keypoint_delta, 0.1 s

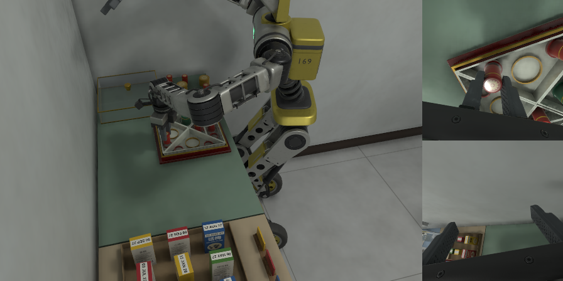R -317 449 1084, -56 50 -66, -47 47 75, 110. L -171 886 982, 0 100 0, 34 0 94, 25. Base. Camera 1720, 0 68 73, 100 0 0

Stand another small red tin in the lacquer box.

R500500500 L500504501492499477509499525 B500500500
